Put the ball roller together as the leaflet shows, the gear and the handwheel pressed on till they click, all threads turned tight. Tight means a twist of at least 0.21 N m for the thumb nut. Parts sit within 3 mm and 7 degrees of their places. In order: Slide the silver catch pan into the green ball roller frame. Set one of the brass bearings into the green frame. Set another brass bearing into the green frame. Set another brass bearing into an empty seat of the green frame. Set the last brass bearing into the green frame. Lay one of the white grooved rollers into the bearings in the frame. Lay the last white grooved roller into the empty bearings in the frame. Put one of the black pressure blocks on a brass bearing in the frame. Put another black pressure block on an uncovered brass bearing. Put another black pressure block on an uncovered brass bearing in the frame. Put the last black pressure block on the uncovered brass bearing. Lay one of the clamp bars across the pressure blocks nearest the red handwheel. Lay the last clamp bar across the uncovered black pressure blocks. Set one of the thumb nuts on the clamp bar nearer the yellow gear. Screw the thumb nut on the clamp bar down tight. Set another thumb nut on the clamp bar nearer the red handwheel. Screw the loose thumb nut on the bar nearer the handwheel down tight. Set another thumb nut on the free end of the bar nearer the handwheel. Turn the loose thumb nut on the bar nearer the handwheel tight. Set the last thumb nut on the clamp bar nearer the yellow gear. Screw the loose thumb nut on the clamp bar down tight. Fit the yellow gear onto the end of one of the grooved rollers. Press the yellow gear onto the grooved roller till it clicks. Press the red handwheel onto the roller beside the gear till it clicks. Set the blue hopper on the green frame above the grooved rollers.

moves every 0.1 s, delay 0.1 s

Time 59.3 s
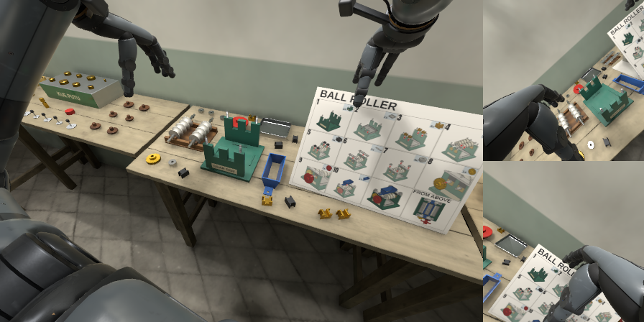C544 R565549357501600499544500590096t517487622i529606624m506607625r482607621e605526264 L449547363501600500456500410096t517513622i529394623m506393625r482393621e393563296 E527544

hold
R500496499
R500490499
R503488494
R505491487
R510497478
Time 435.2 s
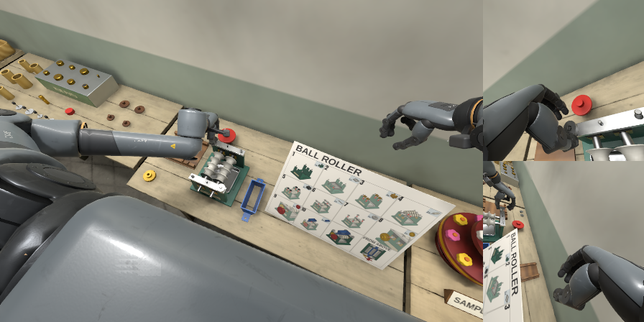C559 R593600325500600501469500595021t517528623i525566625m506565625r487540567e624577220 L472651364500600500494500400037t517483624i526430625m506430625r487460566e395569300 E522560

L495502474t498489499e491492491
L509501483t500498500
L519499495t501501500
R502500499 L525500497
R502500499 L524500495t501502500i499506499
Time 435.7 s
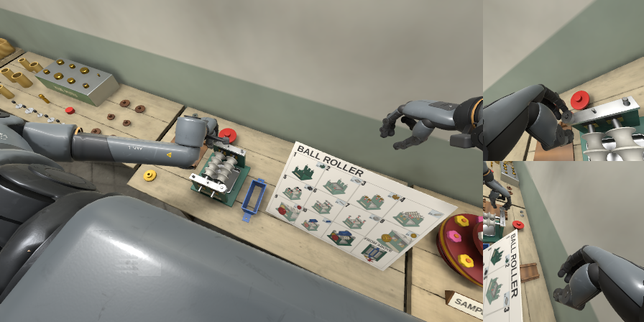C560 R594600325500600500469500595021t517528623i525566625m506565625r487540567e624577219 L478651356500600501494501400033t516476623i526428625m506426625r487460566e396571299 E522560

L522500489i500505499
L514500493i500501500m500506499
L500500514i500499500m500508498
L488500528m500507498
R499500501 L483500520m500502499
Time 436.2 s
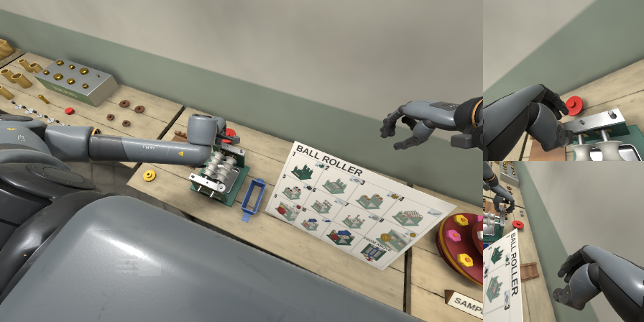C559 R594600325500600500469500595021t517528623i525566625m506565625r487540567e624577219 L480651361500600500494500400031t517477623i526430624m506431624r487460566e399574302 E522560

L481500508m500499500e492484498
L479500508m500498501e493485498
L480500505t495492499
R498500502 L485501486t496488499
L496501474t499490499
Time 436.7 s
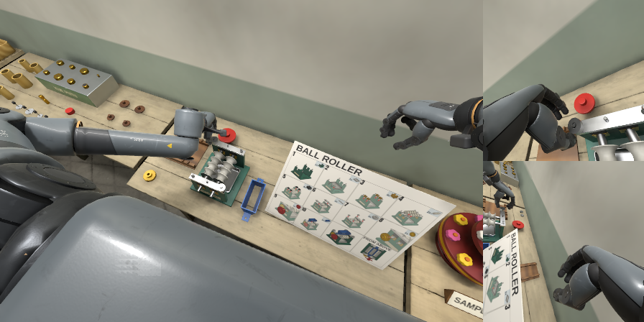C559 R594600325500600500469500595021t517528623i525566625m506565625r487540567e624577219 L471651360500600500494500400032t516478624i526429624m506430625r487460566e394567298 E522560

L509501483t501498500
R502500498 L519499495t501501500
L524500497t501503500i500504500
L524500495i499507499
L522500489
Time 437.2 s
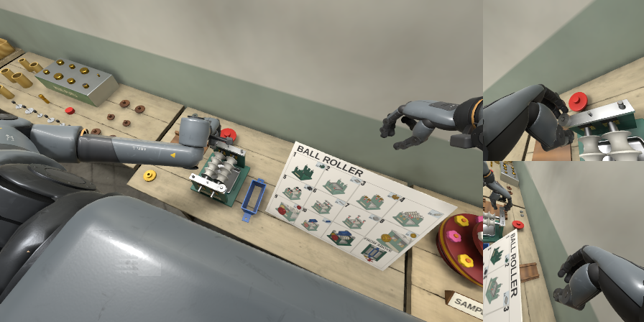C560 R594600325500600500469500595021t517528623i525566625m506565625r487540567e624577218 L480651356500600501494501400034t517477623i526430624m506424626r487460566e397573299 E522560

L514501493i500501500
L500501514i500499500m500508498
L489500528m500507498e501491507
L483499519i500499500m500502499
R499500501 L481500508m500499500
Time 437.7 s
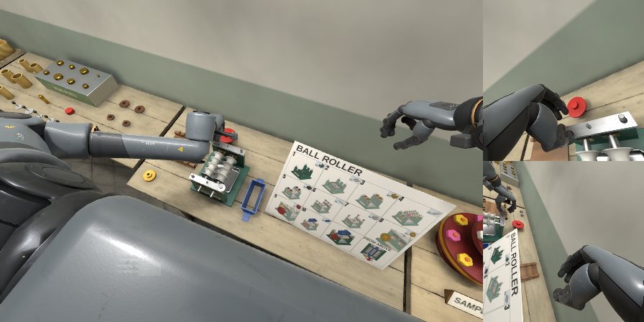C559 R594600325500600500469500595021t517528623i525566625m506565625r487540567e624577219 L479651362501600500493500400034t519480624i526430624m506431624r487460566e398572302 E522560

L479501509t497496500
R498499500 L480500507t496492499
R498500502 L483500494t497488499
L490501485t499489499
R501501500 L497501488t500498500
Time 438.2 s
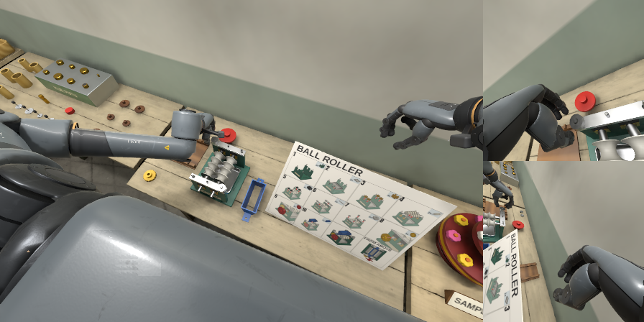C560 R594600325500600500469500595021t517528623i525566625m506565625r487540567e624577219 L470651360500600500494500400030t516476623i526429624m506430624r487460566e394567297 E522560

L500499495t501501500
Lt501503500
hold
L500501497
L501501488
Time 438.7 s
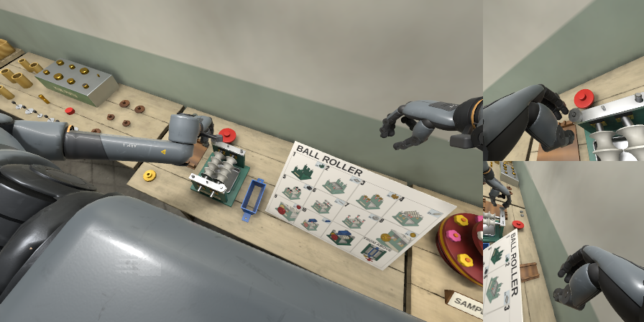C559 R594600325500600500469500595021t517528623i525566625m506565625r487540567e624577219 L470651358500600500494500400031t517477623i526429624m506430624r487460566e393567297 E522560

L505500484
L513499491
L521500496
L526500496i499509499
L525500493i499513498e512513509
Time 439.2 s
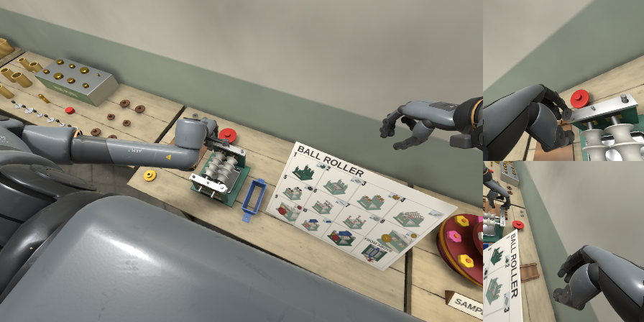C560 R594600325500600500469500595021t517528623i525566625m506565625r487540567e624577218 L476651355500600501495501400036t517477623i526423625m506426625r487460566e396572297 E522560

L524499486i499512499
L516500491i499506499m500510498
L501500513i500499500m500514497
L488500527i500496501m500512498
L481500519m500507499
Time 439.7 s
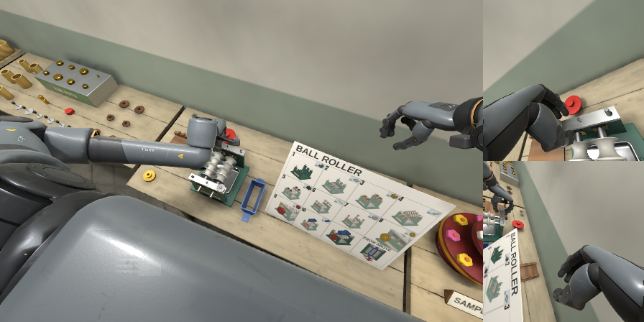C559 R594600325500600500469500595021t517528623i525566625m506565625r487540567e624577219 L479651360500600500493500400029t517477623i526431625m506433624r487460566e398574301 E522560

L479500508m500500501
L481500508i500499500m500496501
R500499500 L484499503t499496500
R500500500 L489499484
L497501472
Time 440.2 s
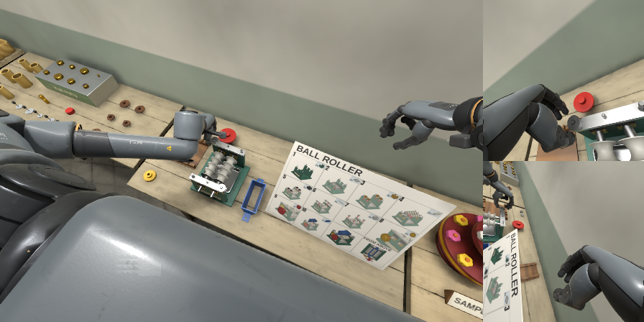C559 R594600325500600500469500595021t517528623i525566625m506565625r487540567e624577219 L471651359500600500494500400031t517477624i526429625m506430625r487460566e394568297 E522560

L508500483
L518500494t500501500e508511507
L525501496t500501500i499510499e512515510
L525501493i499513498e512515508
R503499498 L524500486i499512498
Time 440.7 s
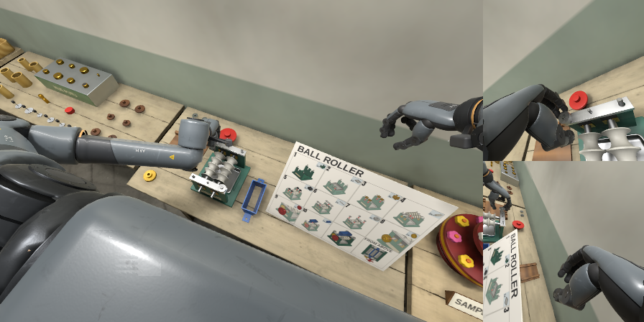C560 R594600325500600500469500595021t517528623i525566625m506565625r487540567e624577218 L480651354500600501494501400036t517477624i526431624m506420627r487460566e397573298 E522560

L516500491i500506499m500510498
R500499498 L501500513i500498501m500514497
L488500527m500512497
L481500519i500496501m500507498
L480501509i500498500m500499500
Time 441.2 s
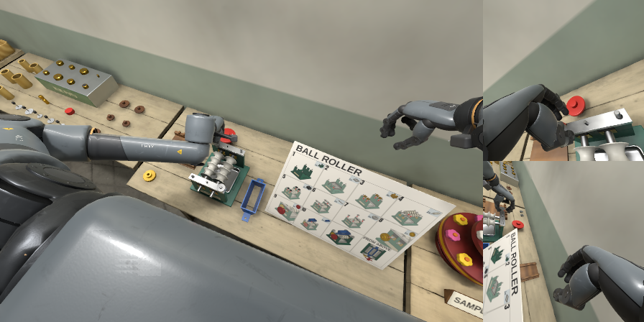C559 R594600325500600500469500595021t517528623i525566625m506565625r487540567e624577219 L478651360500600500493500400030t517478624i526430625m506433623r487460566e397573300 E522560

R499500500 L481500508m500497501
L484499503t499496499m500496501
R500500500 L489499484t499494499
L497501472t500497500
L508500483t500499500e500501500
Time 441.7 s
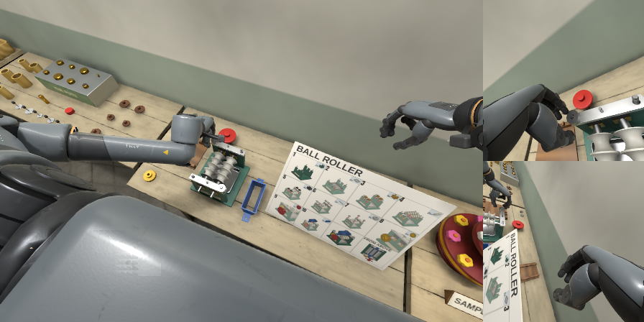C560 R594600325500600500469500595021t517528623i525566625m506565625r487540567e624577219 L471651356500600501494501400033t516476623i526424625m506430624r487460566e393568296 E522560

L518501494t500501500e508510508
L524501496i499511499
L525500493i499513498
L524500486i499512498
R501499497 L516500491m500510498
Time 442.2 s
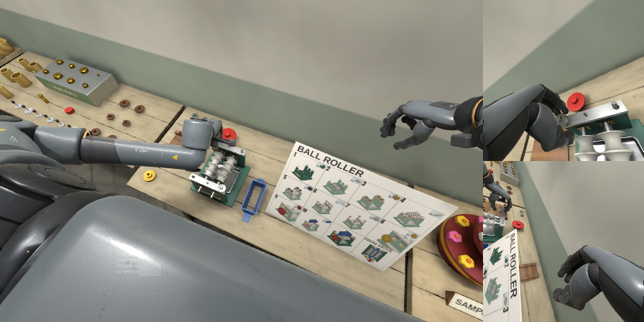C560 R594600325500600500469500595021t517528623i525566625m506565625r487540567e624577218 L481651353500600501494501400036t516477623i525432624m506418626r487460566e398574299 E522560

R500499497 L501500513i500498500m500514497
L488500527i500496501m500513497
L481500519m500508498
R499500502 L481501509m500501500
R499500501 L481501508i500499500m500496501
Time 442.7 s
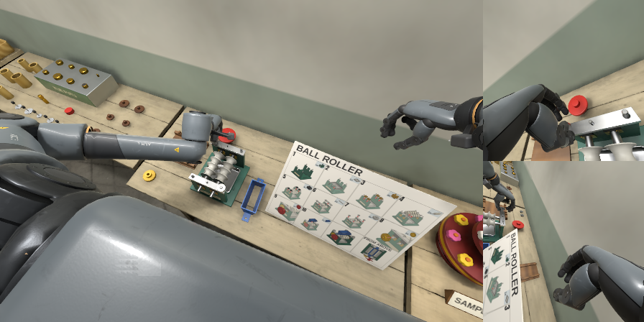C559 R594600325500600500469500595021t517528623i525566625m506565625r487540567e624577219 L475652361500600500493500400033t517481624i526430625m506434623r487460566e397572300 E522560

L484499503t499497500
R501500500 L489499484t500495500
L497500472
R500500499 L508500482t500499500e501502500
L518501494
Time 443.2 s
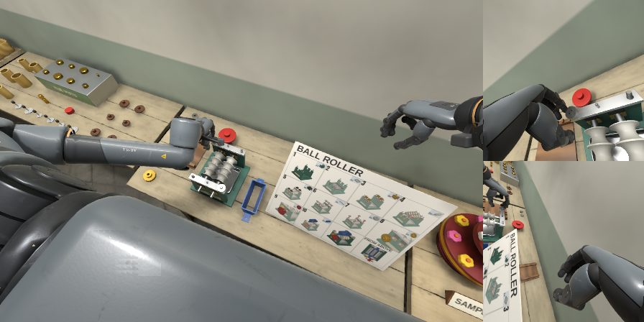C559 R594600325500600500469500595021t517528623i525566625m506565625r487540567e624577219 L472651355500600501494501400035t517476624i526421625m506430624r487460566e394568296 E522560

L525501497t500501500i499510499
L527500493i499513499
R503500498 L525499486i499513499
L520499490i499510499m500508499
L503501512i500499500m500514498
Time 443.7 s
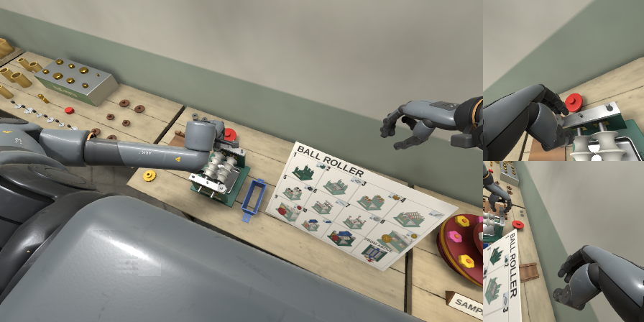C560 R594600325500600500469500595021t517528623i525566625m506565625r487540567e624577218 L482651353500600500494500400033t517477624i525434624m506422626r487460566e398576299 E522560

L488500527i500496500m500512497
L481500520m500507498
R497500502 L479501509i500498500m500501499
L480500508i500499500m500497501
L483499506t499496499m500496501
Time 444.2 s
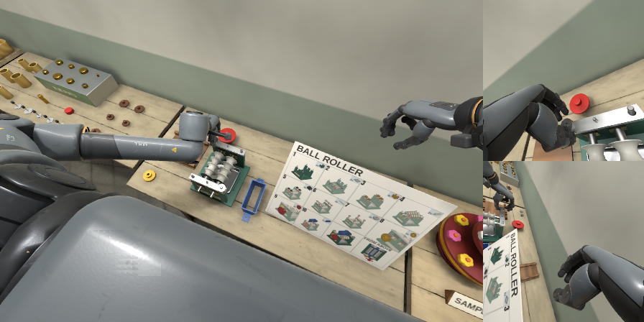C559 R594600325500600500469500595021t517528623i525566625m506565625r487540567e624577219 L474651362500600500494500400033t517481624i526430624m506432624r487460566e396571299 E522560

L488500492e492488494
R501500500 L492500482e493488494
L496500488e496494496
L499500496t500500501
R500500500
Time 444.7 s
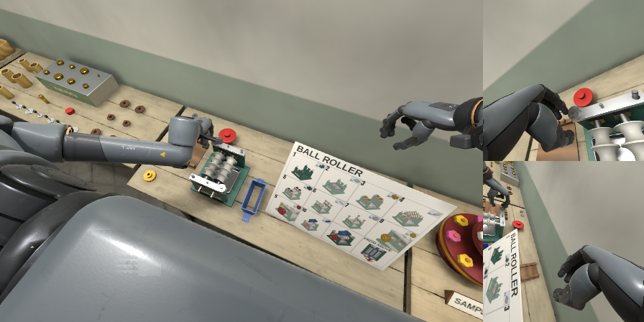C559 R594600325500600500469500595021t517528623i525566625m506565625r487540567e624577219 L470652357500600500494500400031t517477624i526430624m506430624r487460566e393567297 E522560

hold
L505500501500502500500
L517500500500507500500
L523500499500510500500
L516500498499512500500
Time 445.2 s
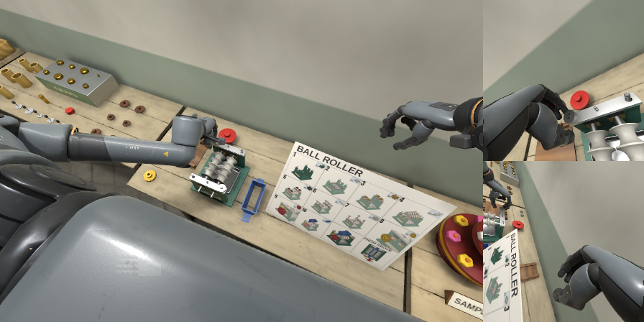C559 R594600325500600500469500595021t517528623i525566625m506565625r487540567e624577219 L476652357500600500485500401032t517477624i526428625m506430624r487460566e395570298 E522560

L505500499500510500500
L500500499500506500500
hold
hold
Lt500498499i500501500m500501500
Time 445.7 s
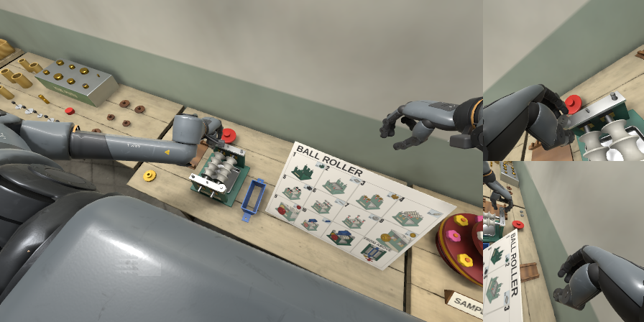C559 R594600325500600500469500595021t517528623i525566625m506565625r487540567e624577219 L477652357500600500475500403032t517477624i526429624m506428625r487460566e394568298 E522560

Lt500495499m500502500
Lt501490498i500503500m500504499r500500499
Lt502479494i499509498m500510497r500500497
Lt504467486i499516495m500517493
Lt505464481i498520493m500522491r500500497
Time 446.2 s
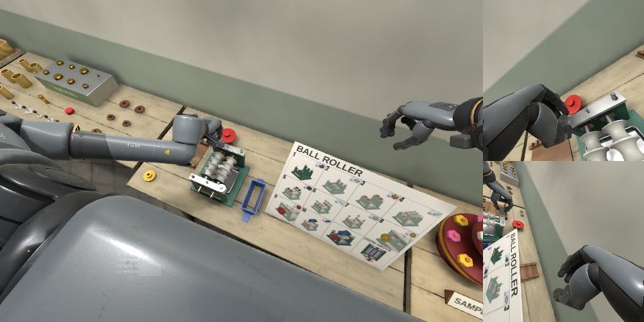C559 R594600325500600500469500595021t517528623i525566625m506565625r487540567e624577219 L477652357500600500475500403017t518465621i525434624m506430624r487460564e394568298 E522560

Lt504470486i499516495m500519492r500500497
Lt502477490i499513496m500517494r500500497
Lr500500497
Lt502477490r500500497
Lt503473488i499514496m500519493
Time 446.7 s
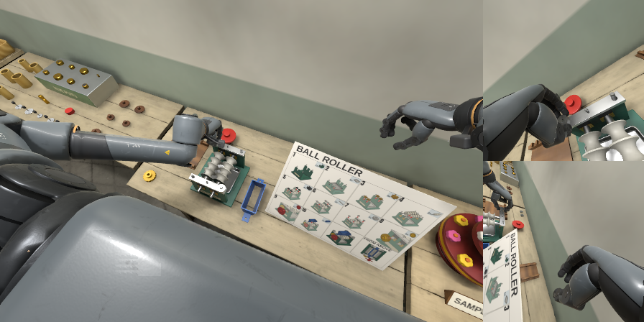C559 R594600325500600500469500595021t517528623i525566625m506565625r487540567e624577219 L477652357500600500475500403017t518465622i525434624m506430624r487460560e394568298 E522560

Lt503475489i499513496m500517494r500499498
Lt501489497i500506499m500507498r500499500
Lt500501500i500499500m500499500r500500501
Lt500501500i500499500r500501502
Lt500501500i500498500m500498500
Lt500501500
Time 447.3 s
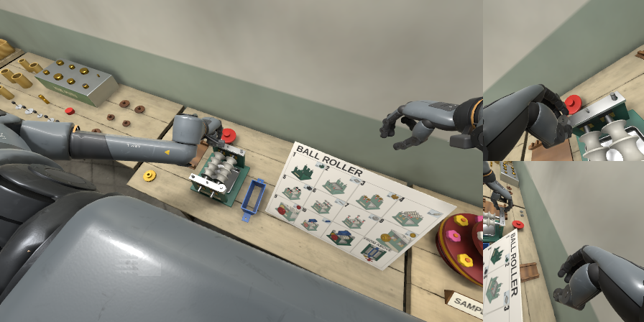C559 R594600325500600500469500595021t517528623i525566625m506565625r487540567e624577219 L477652357500600500475500403023t518468622i526431624m506427625r487460560e394568298 E522560

hold
L500500503
L500500506t499507501i500499500m500502499r500500507
L500500506i500500501m500504500r500500506
Lt499505501m500504500r500500505
Lt499503501i500501500
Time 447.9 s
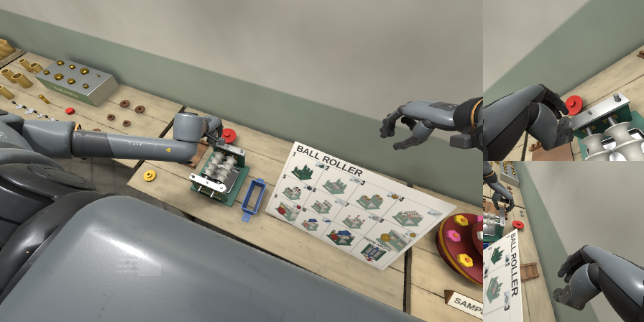C559 R594600325500600500469500595021t517528623i525566625m506565625r487540567e624577219 L477652359500600500475500403029t517475623i526431625m506430625r487460566e395568299 E522560

Li500503500
Li499506500m500505500
Lt500499500
Li499506500m500505500
Li499507500m500505500
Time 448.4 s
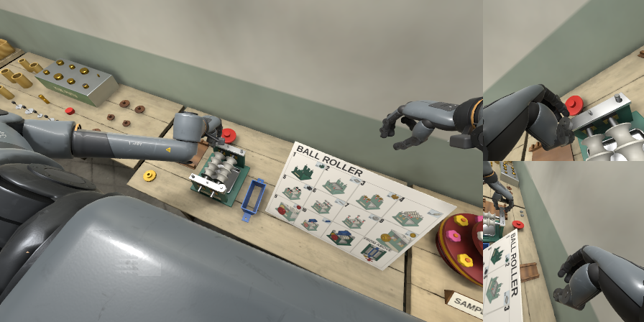C559 R594600325500600500469500595021t517528623i525566625m506565625r487540567e624577219 L477652359500600500475500403024t517477624i525436625m506435625r487460566e395568299 E522560

Li500502499m500502500
Lt501486497i499507497m500505498r500499499
L500500499t503470490i499513494m500511494r500500498
Lt505458481i498521491m500518490r500500497
Lt505457479i498522490m500520489r500500497
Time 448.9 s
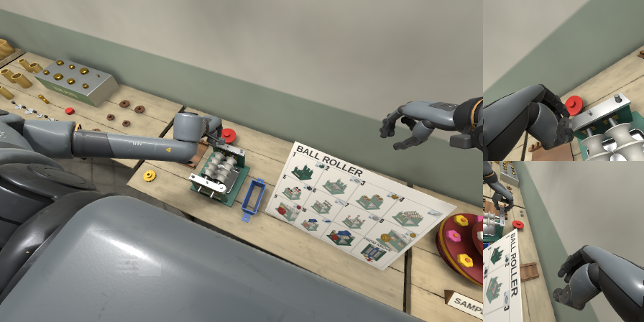C559 R594600325500600500469500595021t517528623i525566625m506565625r487540567e624577219 L477652359500600500475500403018t517472623i525439624m506437624r487460564e395569299 E522560

Lt505458479i498523490m500521489r500500497
Lr500500497
Lr500500497
Lr500500497
hold
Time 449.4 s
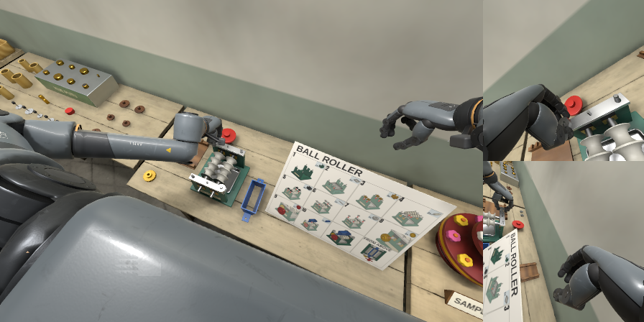C559 R594600325500600500469500595021t517528623i525566625m506565625r487540567e624577219 L477652359500600500475500403017t517472623i525440624m506437624r487460559e395569299 E522560

Lm500522489r500499498
L499499501500504500500
L499499500500510500500
L499499500500514500500r500499499
L499499501500514500500
L499499501500512500500
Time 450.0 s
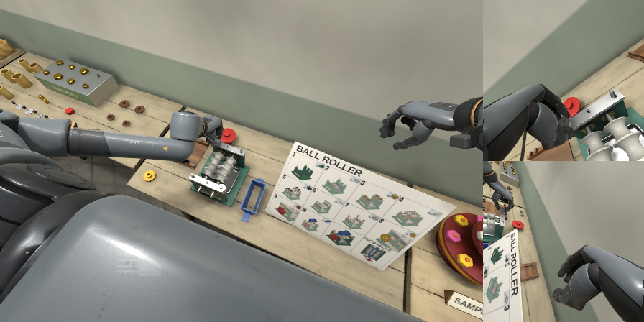C559 R594600325500600500469500595021t517528623i525566625m506565625r487540567e624577219 L477652359500600500461500408017t518472623i525440624m506437624r487458557e394565299 E522560

L500499501500510501500
L500499501500509501500
L500499500500509500500
L500499500500509500500
L500499500500509500500
